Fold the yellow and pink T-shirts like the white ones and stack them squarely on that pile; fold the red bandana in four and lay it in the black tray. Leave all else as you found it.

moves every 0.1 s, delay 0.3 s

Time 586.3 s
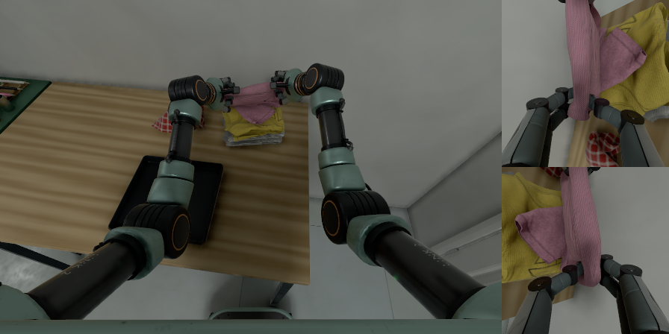C554 R518621410462560570492422562000t500494642i512510646m488509646e546604292 L480625406534560573508575434003t500508642i512487646m488487646e455608286 E500554

R500503493 L500504494
hold
R500499499
L500499499
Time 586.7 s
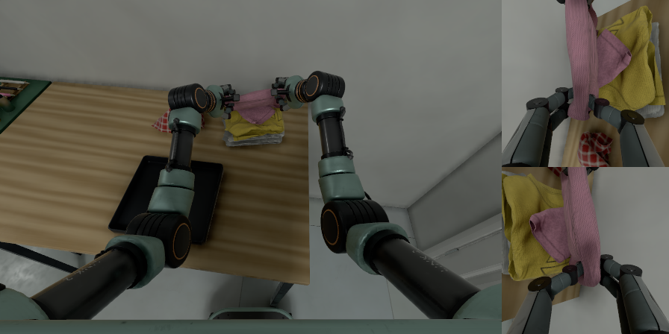C554 R518624407463561569492423563000t500494642i512510646m488509646e546608289 L481628402535561571507574433003t500508642i512487646m488487646e455611283 E500554

hold
hold
hold
hold
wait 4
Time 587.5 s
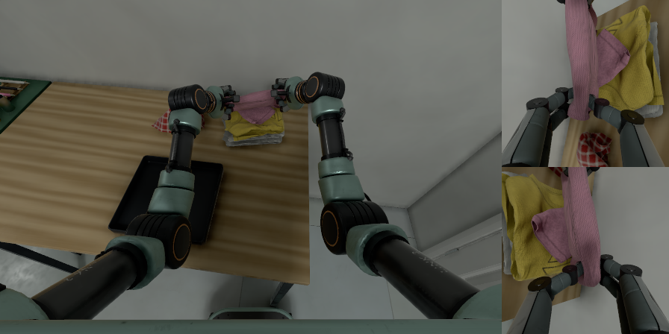C554 R518624407463561569492423563000t500494642i512510646m488509646e545608289 L481628402535561571507574433003t500508642i512487646m488487646e455612283 E500554

hold
R500501497 L500502496500501500500
R501504495499500499500 L500505494499501499500
R501506493 L500507493499501499500
R500505494499500500500 L500506494499501499500
R500506494498500500500 L500506494499501499500
R500505495 L500507494499501499500
R500506495499500500500 L500507494499501499500
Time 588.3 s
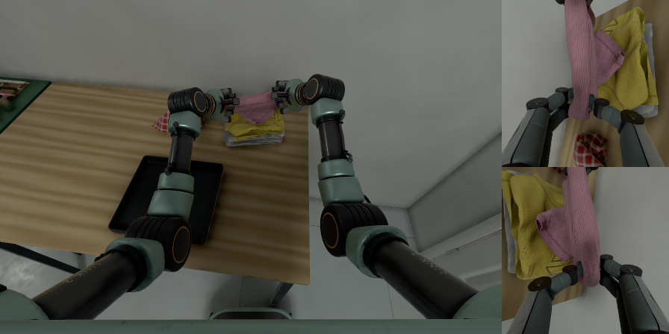C554 R519626405463562569491424564000t500494642i512510646m488509646e545609288 L481631400536561570507573432003t500508642i512487646m488487646e455613281 E500554

R501506495499500500500 L500506494
R501507495 L500506494499501499500
R501507495499500500500 L501507495
R500508495499500500500 L501508495499501499500
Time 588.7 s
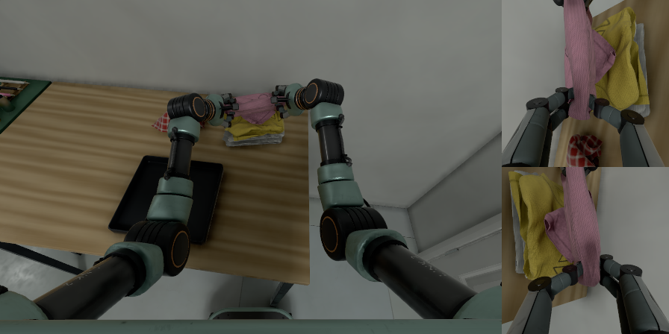C554 R519629404463564568491425566000t500494642i512510646m488509646e545610286 L481634399538562569507572431004t500508642i512487646m488487646e454614280 E500554

R500507496499500500500 L501507495499501499500
R500508496498500500500 L500507495498501499500
R501507496 L500507496
R501508496 L500507496499500499500
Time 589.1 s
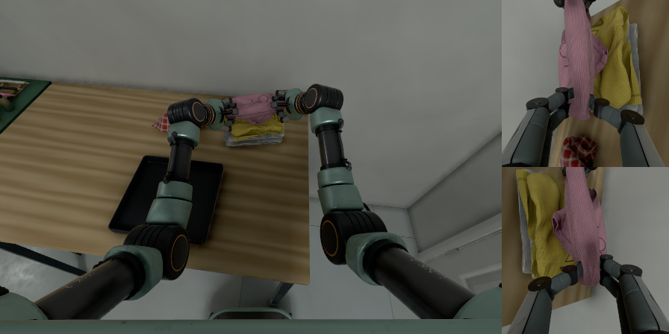C554 R519632402463565567491426567000t500494642i512510646m488509646e545612285 L481637397540562568507572431004t500508642i512487646m488487646e454615279 E500554

R501508496499500499500 L500507495499500499500
hold
L500501498
hold
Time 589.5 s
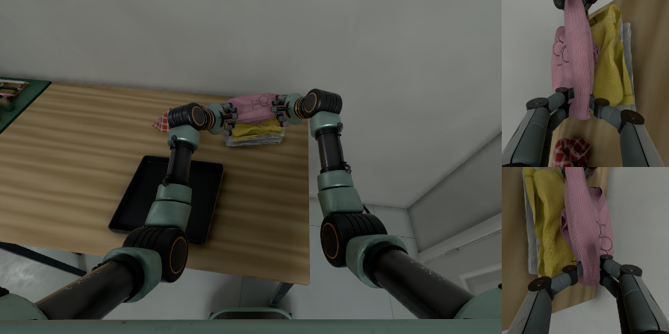C554 R519636401463566566491427568000t500494642i512510646m488509646e546612284 L482641395541563566507570429004t500508642i512487646m488487646e453616278 E500554

hold
R500499499
hold
hold
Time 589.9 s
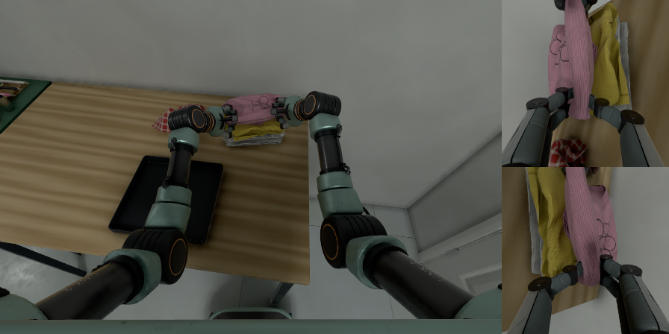C554 R519638400464567565490428569000t500494642i512510646m488509646e546613284 L482642395541563566508569428004t500508642i512487646m488487646e453616277 E500554

R500499501
hold
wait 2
R500499498
hold
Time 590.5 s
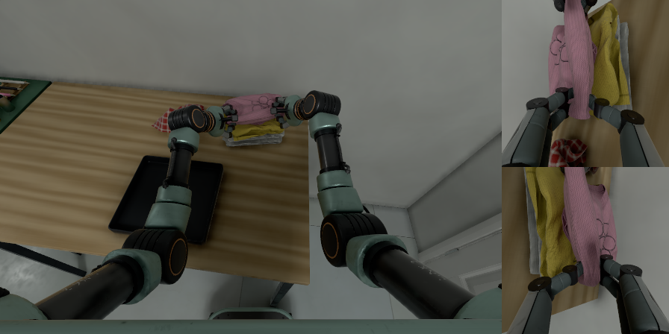C554 R519638401464567565490428569000t500494642i512510646m488509646e546612284 L482642395541563566508569428004t500508642i512487646m488487646e453616277 E500554

hold
R500499497501500501500 L500499497501501499500
R501500494502500501500 L500500496502502499500
R502500492502500500500 L499500495502502499500
R501499493503500500500 L499499495502502499500
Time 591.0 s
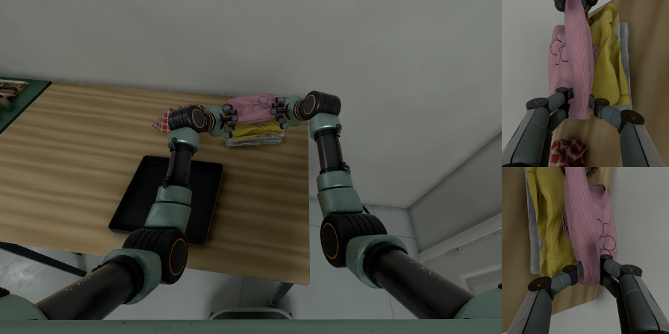C554 R519638401464567565490428569000t500494642i512510646m488509646e546612284 L482642395542563566508570429004t500508642i512487646m488487646e453616277 E500554

R501500493503500500500 L499500495
R501500493 L500500495502501499500
R502500493502500500500 L500500495502502499500
R502499494503500501500 L499500496502502499500
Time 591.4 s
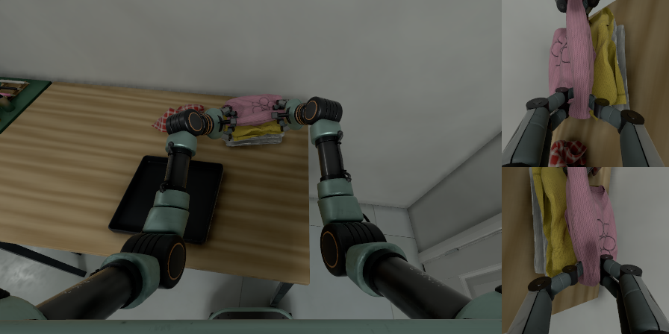C554 R519638398463564567491426566000t500494642i512510646m488509646e546615281 L482642393544560566507571430004t500508642i512487646m488487646e452618276 E500554

R501500495
L500499498
hold
hold
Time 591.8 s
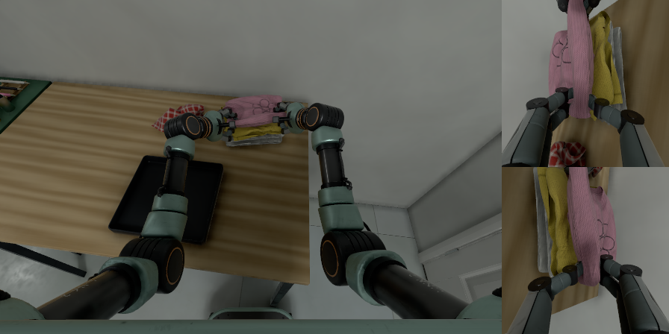C554 R520639396463562569492423564000t500494642i512510646m488509646e546617277 L482643392547558567506573432004t500508642i512487646m488487646e451619274 E500554

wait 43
R500494500 L500494499
R500489501 L499489500501499501500
R499486502501499500500 L499486501
R499486502 L500486501501499501500
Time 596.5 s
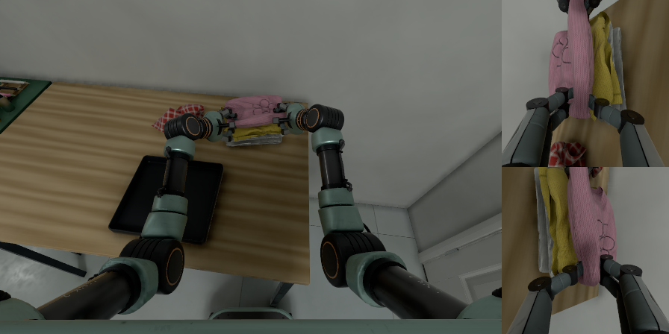C554 R520639396463562569492423564000t500494642i512510646m488509646e546618277 L482643392547558567506573432004t500508642i512487646m488487646e451619273 E500554

R499486502501500500500 L500486502501499501500
R499486503501500500500 L500485503
R499486504501500500500 L500485503500499501500
R499486504501500500500 L499485503500499501500
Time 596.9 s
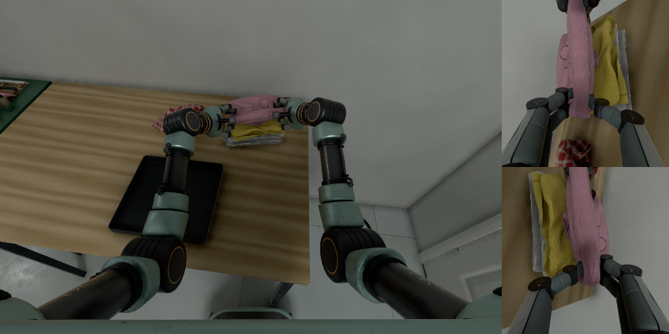C554 R520634397462561570491423563000t500494642i512510646m488509646e546617279 L482638392545558568506574433004t500508642i512487646m488487646e452619274 E500554

R499486504501500501500 L499485503501499501500
R499485505501499501500 L499485504501498501500
R499485505501499500500 L500485504501498501500
R499486505501500500500 L500485505
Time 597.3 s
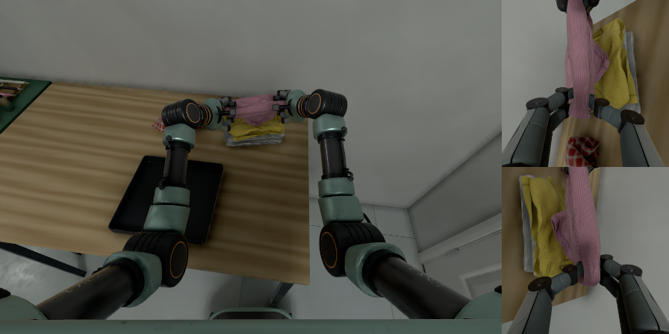C554 R519628399462560571491422562000t500494642i512510646m488509646e545615281 L481632394543558569506574433003t500508642i512487646m488487646e453617276 E500554

R499486506501500500500 L499484506501498501500
R499485508501500500500 L498484507502498502500
R499484508501500500500 L499484508502498502500
R499484509501500500500 L499484509502497501500
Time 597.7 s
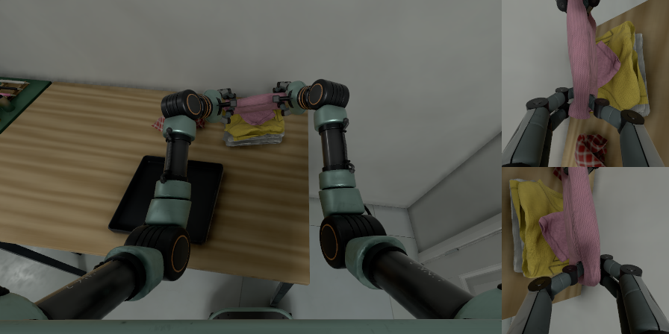C554 R519623402461559571492421561000t500494642i512510646m488509646e545613284 L481626397541558571506575434003t500508642i512487646m488487646e454615278 E500554

R499485509501500500500 L499483510501497501500
R499484510502500500500 L499484510501498501500
R499484510 L499484510501499501500
R499485510 L498484510502499501500
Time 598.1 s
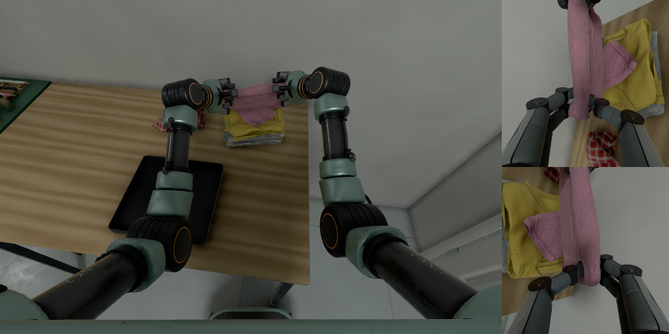C554 R518617406461558572491420560000t500494642i512510646m488509646e545609288 L481620401537557574507577437003t500508642i512487646m488487646e455612282 E500554

R499485510501500500500 L498484510502498501500
R498486510 L499484510501498501500
R498485511501500501500 L499484510501498501500
R499485511 L498484510
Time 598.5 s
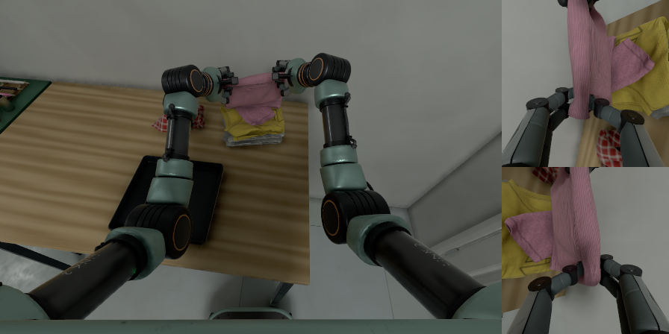C554 R518611411461557573491419559000t500494642i512510646m488509646e545604292 L480614406534556575507578438003t500508642i512487646m488487646e455608286 E500554

R499485512501500500500 L498484511502499501500
R498486512 L498484511502498501500
R498486511501500500500 L499485510501498501500
R498486511502500500500 L499484510501498501500
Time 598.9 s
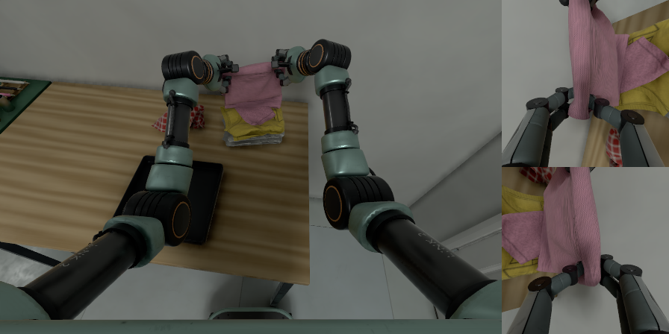C554 R517606415461556573492419558000t500494642i512510646m488509646e546599297 L479608410532556576507579439003t500508642i512487646m488487646e455604291 E500554

R499487511 L499486510502498502500
R499488511501500500500 L498487510
R499489511 L499487510502499501500
R498490511501500500500 L498488510502498501500
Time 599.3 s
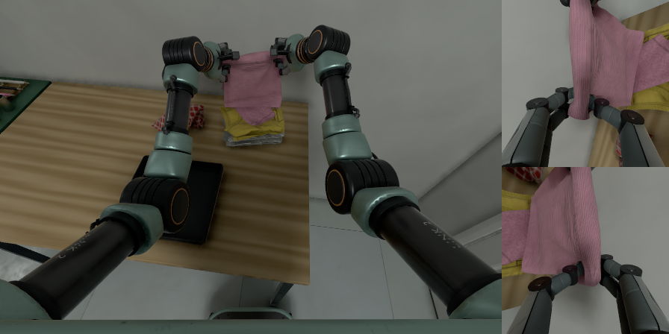C554 R516600421461555574492418556000t500494642i512510646m488509646e546592301 L479601416529555579508580441003t500508642i512487646m488487646e455599295 E500554

R498491511 L498490510
R498491510501501500500 L498490509501498501500
R498491510 L498491509502498501500
R498493509501501500500 L499491508502498501500
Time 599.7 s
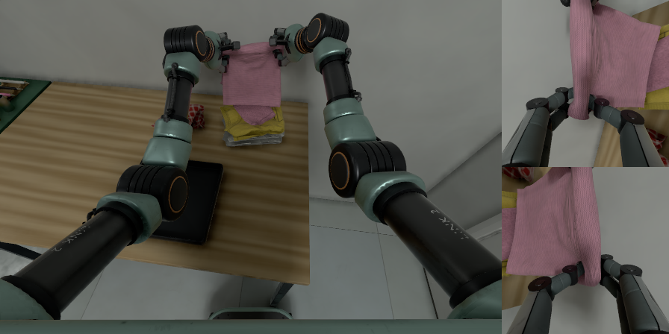C555 R515596427461554575492417556000t500494642i512510646m488509646e546585305 L478597421526554580507582443003t500508642i512487646m488487646e455594298 E500554

R499493510502500500500 L499492508502499501500
R499494508 L499492508502499501500
R500495504501501500500
hold
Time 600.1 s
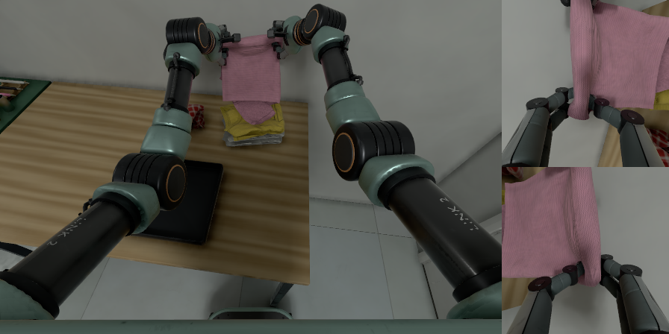C555 R515594431462553576493417555000t500494642i512510646m488509646e546576309 L477594424524552582507583445003t500508642i512487646m488487646e454589301 E500554

hold
hold
hold
L500499499
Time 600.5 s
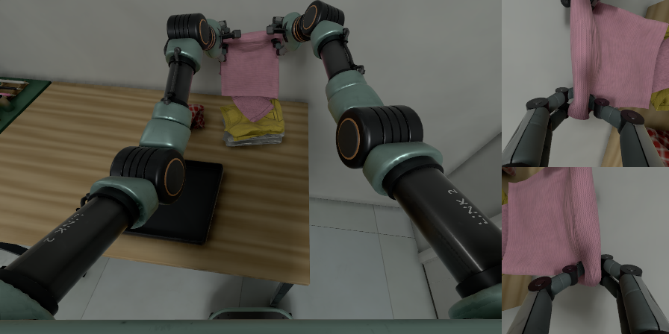C555 R514592435462552577493416554000t500494642i512510646m488509646e547570310 L477593427522551583507584446003t500508642i512487646m488487646e454586302 E500554

R500499496
R500498495
hold
hold
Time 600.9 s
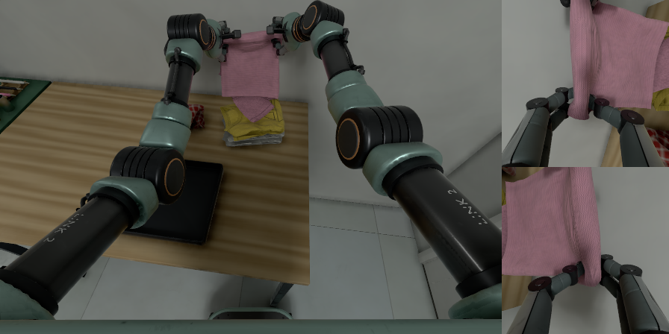C555 R514592435462552577493416554000t500494642i512510646m488509646e546570310 L477593427522551583507584446003t500508642i512487646m488487646e454586303 E500554

hold
R500499497
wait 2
R500500499502500500500 L500502499
R499503501504501500500 L499505500
R499505502505501500500 L499508501501500500500
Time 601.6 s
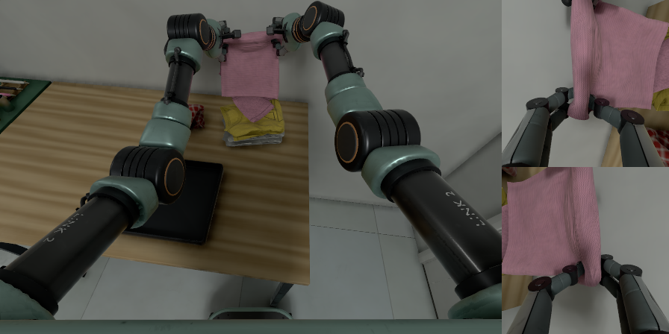C555 R514592434462552577493416554000t500494642i512510646m488509646e546572310 L477593427522551583507584446003t500508642i512487646m488487646e454586303 E500554

R499505501505502500500 L499508501
R500506500504502500500 L500508501501500500500
R500506499504501500500 L500507500502500500500
R500504499504501499500 L499507499
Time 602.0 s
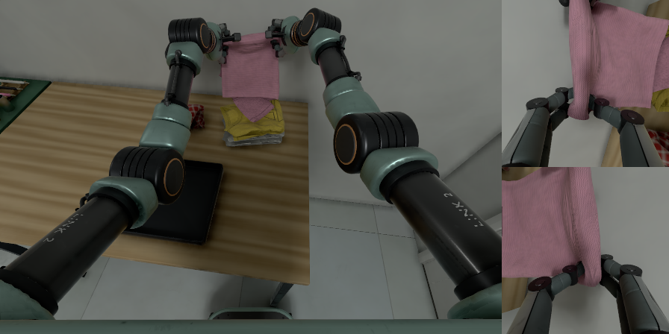C555 R514594436463548580494413549000t500494642i512510646m488509646e546572310 L477595428522551583507584447003t500508642i512487646m488487646e454586303 E500554

R500505499504501499500 L499508499
R500506499504502500500 L499507500501499500500
R500507499504502500500 L500508500
R500506499505502500500 L500507499502500500500
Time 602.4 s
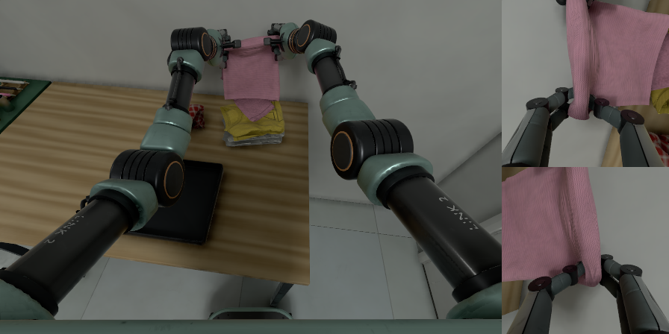C555 R514597437465544583494411545000t500494642i512510646m488509646e545575309 L477599429522549584507585448003t500507642i512487646m488487646e454588302 E500554

R500506498505502499500 L500507499
R500506497504502499500 L499508499
R499504497504501500500 L500507499501500501500
R500503497 L500504498
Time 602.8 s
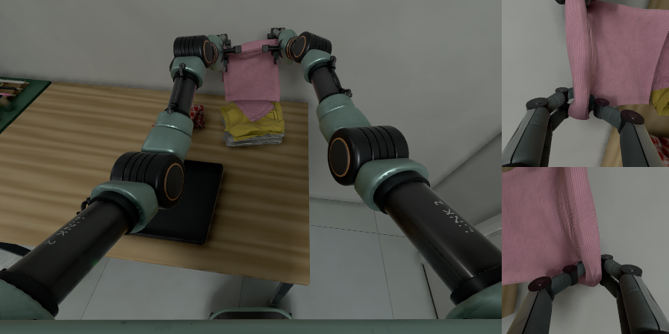C555 R514600437467538586495408539000t500494642i512510646m488509646e545578308 L477603429522548585507586450003t500507642i512487646m488487646e454588301 E500554

hold
L500498498
R500498497
hold
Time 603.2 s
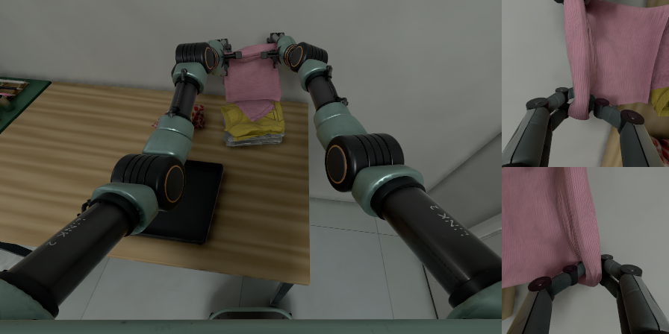C555 R514602437469535588495407535000t500494642i512510646m488509646e544581306 L477606430522547585506587450003t500507642i512487646m488487646e454589301 E500554

hold
hold
hold
hold
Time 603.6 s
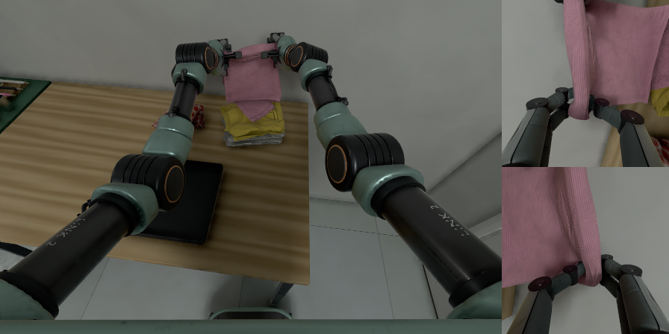C555 R514602438469535588495407535000t500494642i512510646m488509646e544581306 L477606430522547585506587450003t500507642i512487646m488487646e454589301 E500554

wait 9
R501499493499500500500 L500499494499500499500
R501499488498499500500 L500499490
R501500485498498500500 L501499488499501499500
R502500486498498500500 L501499488498501499500
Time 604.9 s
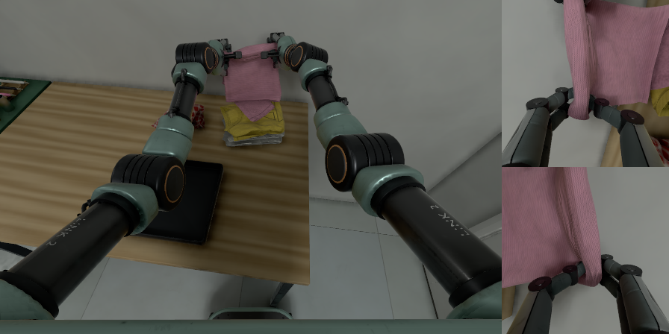C555 R514602437469535588495407536000t500494642i512510646m488509646e544581306 L477606430522548585506586450003t500507642i512487646m488487646e454589301 E500554

R502501487498499500500 L501499489
R502501487498499501500 L501501490498501500500
R501502487497499501500 L501501489
R502502487497499500500 L501501489498501499500
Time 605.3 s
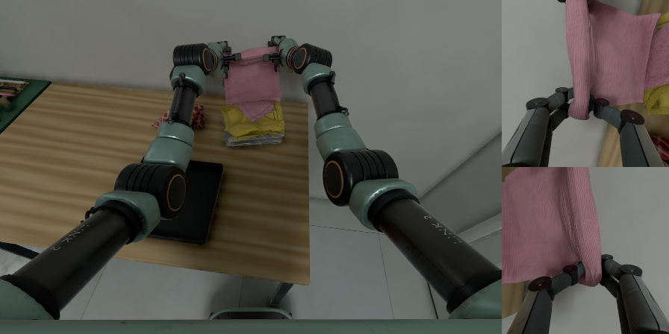C554 R515603433467538586494408539000t500494642i512510646m488509646e544588303 L477606425523549584507585448003t500507642i512487646m488487646e454593299 E500554

R501502487498499500500 L501502489
R501503487498499500500 L501502489499501499500
R501503488498499500500 L501504489498501499500
R501504488497499500500 L501504490498501499500
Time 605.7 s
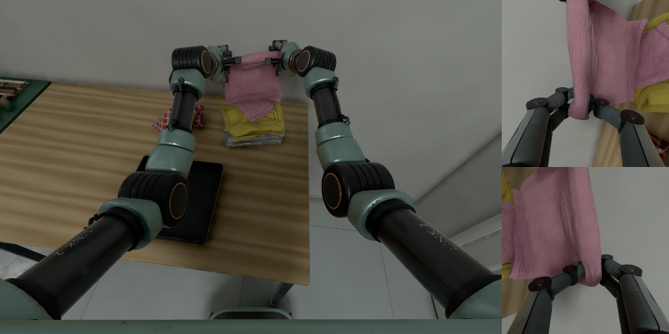C555 R515604428465541584495409542000t500494642i512510646m488509646e544593300 L478607422525551582507584446003t500507642i512487646m488487646e455596296 E500554

R502503489497499500500 L501505490498501499500
R502504489497499500500 L501506489
R501504489498499500500 L501504490499501499500
R501504489498499500500 L501505490498501499500
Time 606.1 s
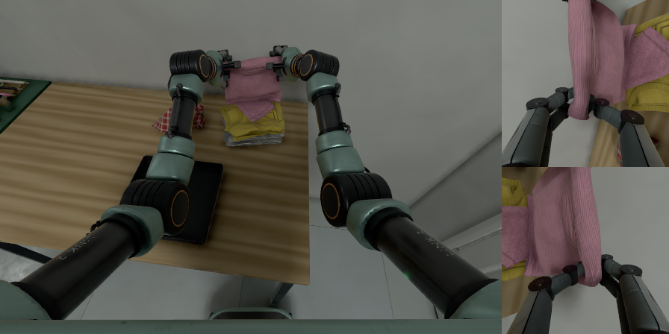C554 R516606423464544582494411545000t500494642i512510646m488509646e544598297 L478609418526553581507582444003t500508642i512487646m488487646e455599294 E500554

R501504488497499500500 L501504490
R502504489497500500500 L501506490498501500500
R502505489497500499500 L501506490
R501506489 L500505491499501499500
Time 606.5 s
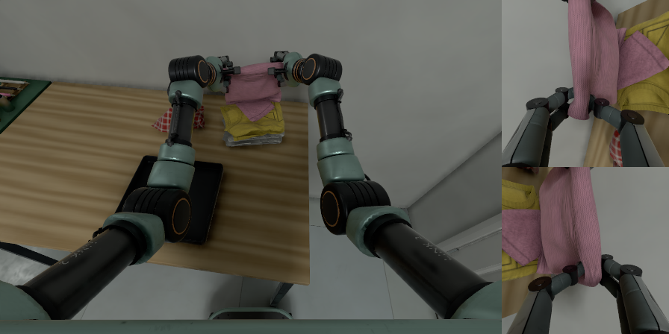C554 R516609419463547580493413548000t500494642i512510646m488509646e545601295 L479612414528555579508581442003t500508642i512487646m488487646e455602292 E500554

R501505490498500500500 L501505491498501499500
R501506489497500500500 L500505491498501499500
R501505490497500500500 L501505491498501499500
R501506490497500500500 L500506490
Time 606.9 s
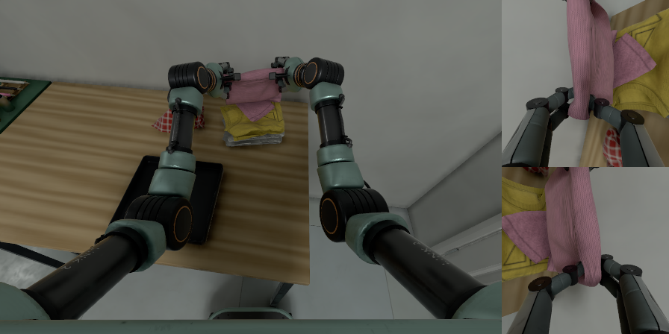C554 R517611415463550578493414551000t500494642i512510646m488509646e545604293 L479615410530556578507580440003t500508642i512487646m488487646e456605289 E500554

R501506490497500500500 L501507491499501499500
R501506491497500499500 L501506492499502499500
R500503494 L500503494
hold
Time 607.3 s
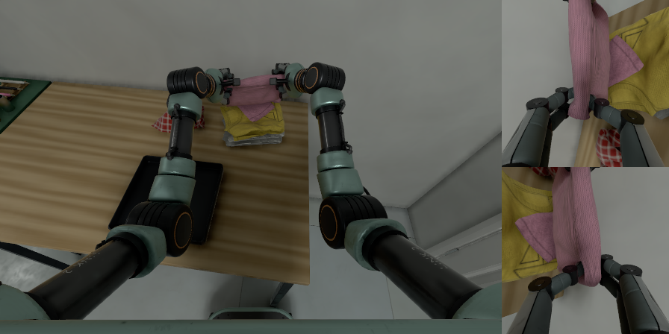C554 R517614412464553576493417555000t500494642i512510646m488509646e545606291 L480617407531557576507578438003t500508642i512487646m488487646e456607287 E500554

R500499498
hold
L500499499
hold
R500499500
hold
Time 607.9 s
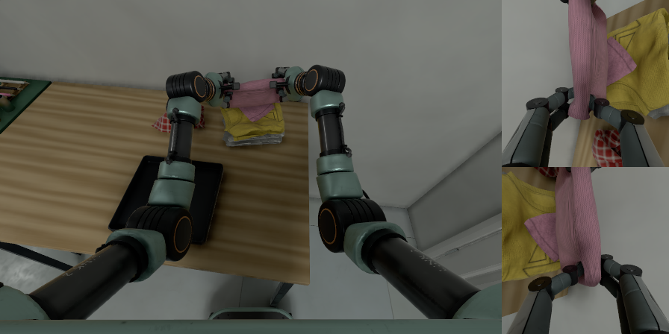C554 R518616409464555575492418557000t500494642i512510646m488509646e544607289 L480619405533558575507577437003t500508642i512487646m488487646e456609285 E500554

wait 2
R500498499
hold
R500500498 L500500497
R501502495501500500500 L500502495500501500500
R501504492 L501505493500502499500
R501505491501500501500 L500505492501502499500
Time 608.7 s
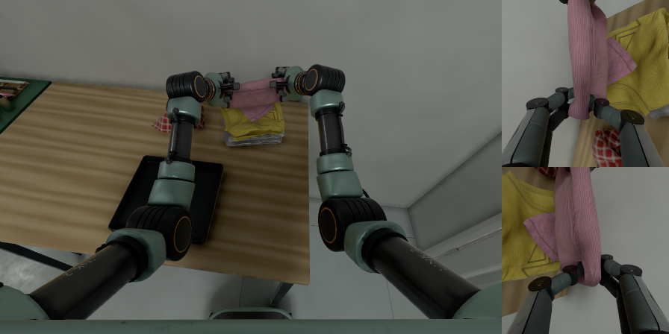C554 R518616410464556575492418557000t500494642i512510646m488509646e544607290 L480619405533558575507577437003t500508642i512487646m488487646e456609286 E500554

R500504492 L500506492501502499500
R501505493501500500500 L500505493501502499500
R501505493502499500500 L501506493501502499500
R501506493 L500506494501502499500
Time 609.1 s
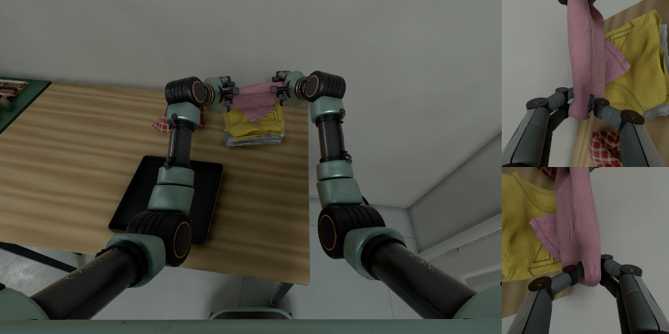C554 R518618408464555576493417556000t500494642i512510646m488509646e544609287 L480621403535557574506578437003t500508642i512487646m488487646e455611283 E500554

R501505493501500500500 L500506494501502499500
R500505493501500500500 L500506494501502499500
R500506493501500500500 L500506494501502499500
R501506494501500500500 L500506494501502499500
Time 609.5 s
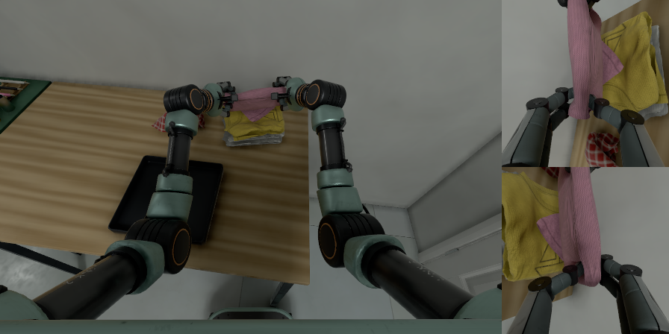C554 R518621405463553576493416554000t500494642i512510646m488509646e544612284 L481624401538556574505579438003t500508642i512487646m488487646e455613281 E500554

R501506494501500500500 L500507494501502499500
R501506495 L500507494
R500506495501500500500 L500506495501501499500
R500507495 L501507495501502499500
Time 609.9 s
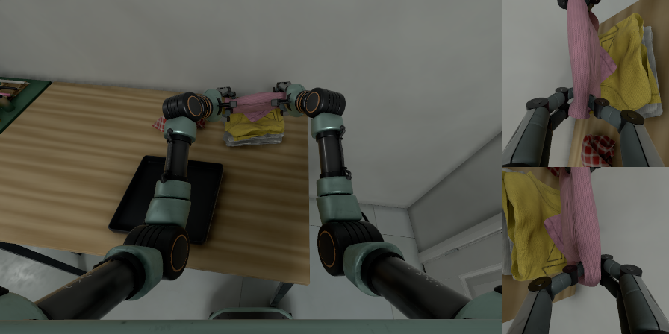C554 R519624403463552577493416553000t500494642i512510646m488509646e544615281 L481627399541554574504579439003t500508642i512487646m488487646e454615279 E500554

R500506494501500500500 L500507495501502499500
R501506495501500500500 L500507495501501499500
R501506495501500501500 L500506496501501499500
R501506495502500501500 L500507496501501499500
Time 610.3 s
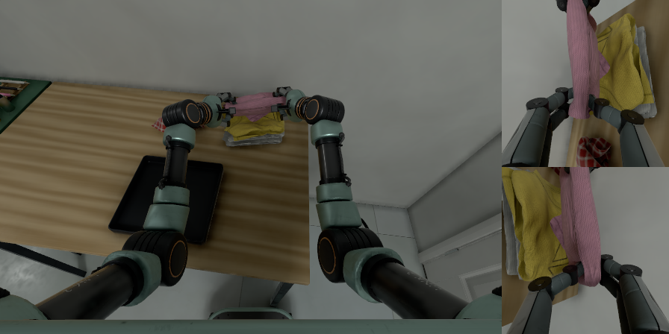C554 R519627401463551578493415552000t500494642i512510646m488509646e544616279 L481631397543553573504580440003t500508642i512487646m488487646e453617276 E500554

R501507495 L500508496501501499500
R500508496 L500508495501502499500
R500507496501500500500 L500507496501502499500
R500507496 L500507496501501499500
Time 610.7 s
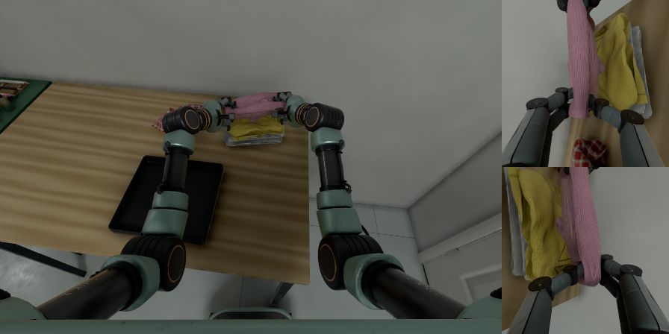C554 R519630399463549579493414551000t500494642i512510646m488509646e545618276 L481634396545551573505581441003t500508642i512487646m488487646e452618275 E500554

R500506497501500500500 L500506497501500499500
R501502498
L500500499
hold
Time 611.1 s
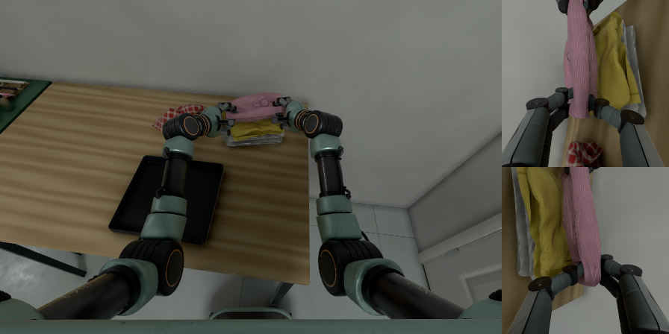C554 R519634398463548579493414550000t500494642i512510646m488509646e545620274 L481638395547550573504581442003t500508642i512487646m488487646e451619273 E500554

hold
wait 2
R500500498499500499500 L500500498499500500500
R500502498497500499500 L500502497498500500500
R500504497496500500500 L500504497497500499500
